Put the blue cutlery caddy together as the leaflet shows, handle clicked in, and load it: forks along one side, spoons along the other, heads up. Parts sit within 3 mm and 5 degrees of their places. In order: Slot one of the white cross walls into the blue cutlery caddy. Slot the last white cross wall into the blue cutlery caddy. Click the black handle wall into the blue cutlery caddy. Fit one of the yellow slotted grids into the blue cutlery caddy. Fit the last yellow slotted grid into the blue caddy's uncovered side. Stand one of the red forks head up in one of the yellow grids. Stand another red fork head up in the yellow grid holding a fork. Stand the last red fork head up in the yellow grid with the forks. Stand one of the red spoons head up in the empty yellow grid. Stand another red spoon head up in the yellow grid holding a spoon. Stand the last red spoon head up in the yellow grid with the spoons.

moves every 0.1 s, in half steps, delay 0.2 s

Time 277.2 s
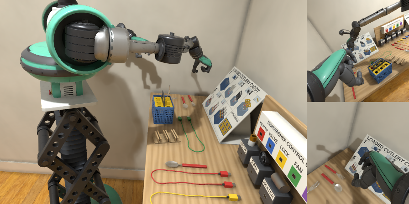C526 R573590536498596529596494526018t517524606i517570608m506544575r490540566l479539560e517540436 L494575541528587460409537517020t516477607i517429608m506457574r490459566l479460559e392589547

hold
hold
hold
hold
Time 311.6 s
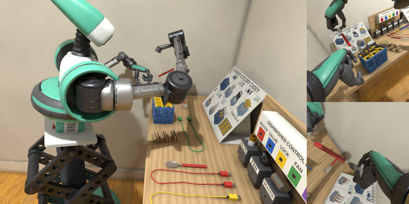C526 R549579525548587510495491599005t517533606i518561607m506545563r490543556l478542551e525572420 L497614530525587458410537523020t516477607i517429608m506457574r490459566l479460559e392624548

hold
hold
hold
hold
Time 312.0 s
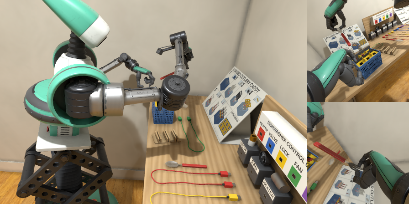C526 R551579517548587508499491600005t517533606i518561607m506545563r490543556l478542551e522572412 L499614523523587457411537527020t516477607i517429608m506457574r490459566l479460559e395624546

hold
hold
hold
hold
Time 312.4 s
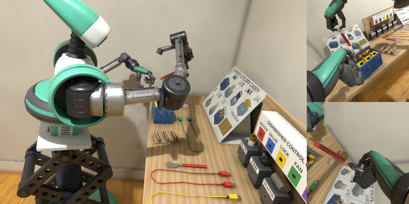C526 R551579516548587508500491600005t517533606i518561607m506545563r490543556l478542551e522572412 L499614523523587457411537527020t516477607i517429608m506457574r490459566l479460559e396624546

hold
R494490487500498493500
R489480476501496483500
R484464458501494468500
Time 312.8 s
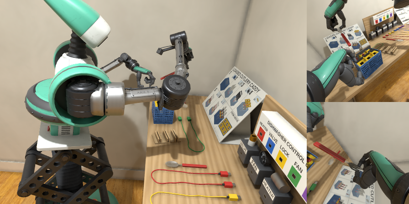C526 R551579517548587508500491600005t517533606i518561607m506545563r490543556l478542551e522572412 L499614523523587457411537527020t516477607i517429608m506457574r490459566l479460559e396624546

R479456442502492458500
R472454432502492451500
R472462432501494447500
R473472436500496445500
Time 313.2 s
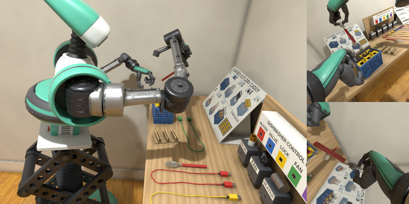C526 R548573509564576511494491599005t517533606i518561607m506545563r490543556l478542551e524571403 L499614523523587457411537527020t516477607i517429608m506457574r490459566l479460559e396624546

R473486444499498448500
R471502455499500448500
R469516463501502447500
R466532474502504448500e497520478
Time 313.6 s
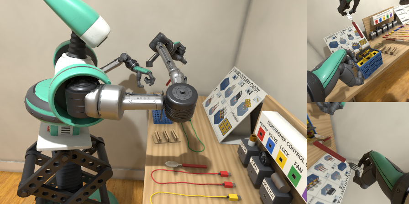C526 R544566496587547514487493599005t517533606i518561607m506545563r490543556l478542551e525571389 L499614523523587457411537527020t516477607i517429608m506457574r490459566l479460559e396624546

R467544486502506451500
R467552497500508457500
R470552505502506463500
R476542506502504475500
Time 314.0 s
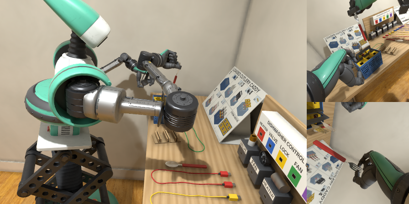C526 R538570490598512512488497599005t517533606i518561607m506545563r490543556l478542551e525575384 L499614523523587457411537527020t516477607i517429608m506457574r490459566l479460559e396624546

R486526504502502484500
R492510503500502493500
hold
R500500500
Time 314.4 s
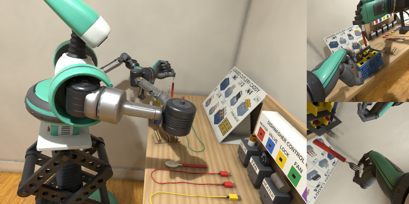C526 R533578491599493509490497599005t517533606i518561607m506545563r490543556l478542551e525581388 L499614523523587457411537527020t516477607i517429608m506457574r490459566l479460559e396624546

hold
hold
hold
R501498497
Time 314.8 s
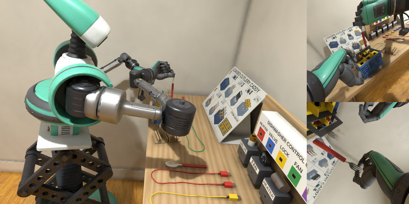C526 R533579491599492509491498600005t517533606i518561607m506545563r490543556l478542551e525582388 L499614523523587457411537527020t516477607i517429608m506457574r490459566l479460559e396624546

hold
hold
hold
R493506497t502509495i502491496
R488512496502500499500t502508496i502492497
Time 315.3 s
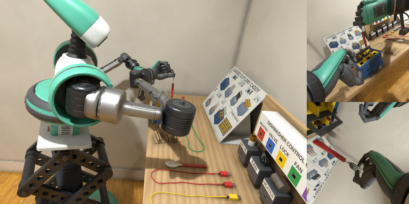C526 R533578491599492509491498600005t517533606i518561607m506545563r490543556l478542551e525582388 L499614523523587457411537527020t516477607i517429608m506457574r490459566l479460559e396624546

R484520498t501507496i501493497
R487522499
R493522500t500506497i500494497
R497518499
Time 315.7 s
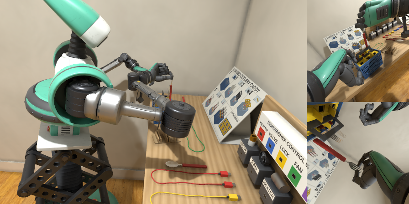C526 R530581491599492509491497600005t518533606i518561608m506545563r490543556l478542551e524583388 L499614523523587457411537527020t516477607i517429608m506457574r490459566l479460559e396624546

R500510500e500498500
Rt501505497
hold
hold
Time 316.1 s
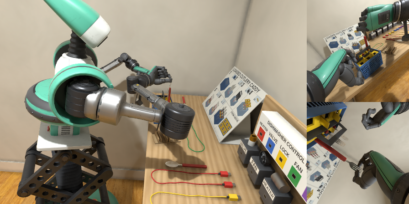C526 R530584490599491509491497600005t518533606i518561608m506545563r490543556l478542551e524585389 L499614523523587457411537527020t516477607i517429608m506457574r490459566l479460559e396624546

R501500502497498499500t500505498 L500500500
R501502502493498500500
R501508502493498500500
R500516500496498501500
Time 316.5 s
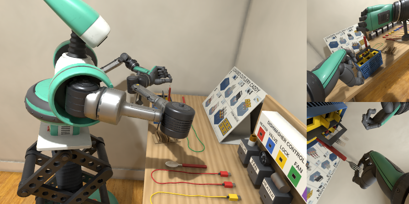C526 R530585491599491510490498600005t519532606i518561608m506545563r490543556l478542551e524584389 L499614523523587457411537527020t516477607i517429608m506457574r490459566l479460559e395624546

R500524500
R500528500
R500536500
R500548500
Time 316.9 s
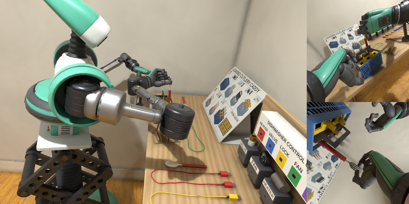C526 R530588491599492511489501599005t518532606i518561608m506545563r490543556l478542551e524585388 L499614523523587457411537527020t516477607i517429608m506457574r490459566l479460559e395624546

R500556500e496522501
R500558500e497522502
R499554498e495520503
R499546498
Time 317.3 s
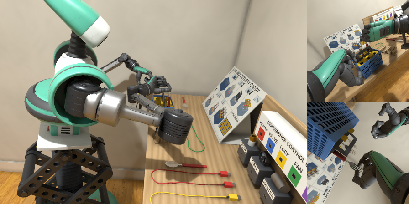C526 R530598491599492511489501599005t518532606i518561608m506545563r490543556l478542551e523590388 L499614523523587457411537527020t516477607i517429608m506457574r490459566l479460559e395624546

R500530500
R500520500
R500508500
R500504500
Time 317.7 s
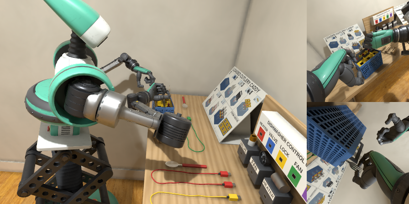C526 R530607491599492511489501599005t518532606i518561608m506545563r490543556l478542551e522593388 L499614523523587457411537527020t516477607i517429608m506457574r490459566l479460559e396624546

hold
hold
Rt500504499i501495498
Rt500501499i500498499
